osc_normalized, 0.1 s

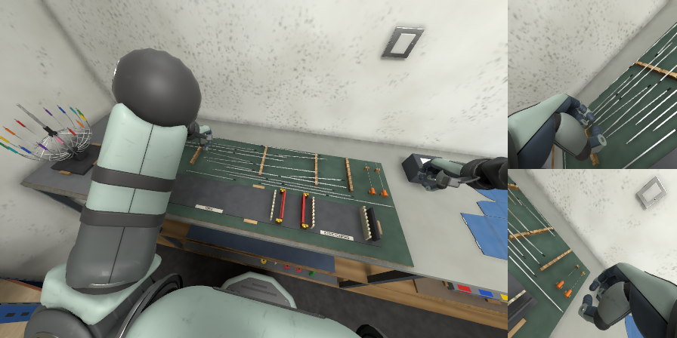R 489 -400 219, 1 1 -100, 100 0 1, 3, tips 15 28 90, 15 51 92, 5 37 62, -9 34 56. L 555 283 164, -1 -9 -100, -100 -6 2, 3, tips 15 -28 90, 15 -50 92, 5 -37 62, -8 -34 56. Base. Head 12 52. Camera 128 14 626, 60 13 -79, 21 -98 0

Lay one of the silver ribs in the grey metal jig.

[0.000, 0.000, 0.000, 0.000, 0.000, 0.000, 0.93, 0.000, 0.000, 0.000, 0.000, 0.000, 0.000, 0.000, 0.000, 0.000, 0.000, 0.000, 0.000, 0.041, -0.130, -0.041, -0.008, 0.002, 0.016, 0.93, 0.000, 0.000, 0.000, 0.000, 0.000, 0.000, 0.000, 0.000, 0.000, 0.000, 0.000, 0.000, 0.000, 0.000, 0.000, 0.000, 0.000]
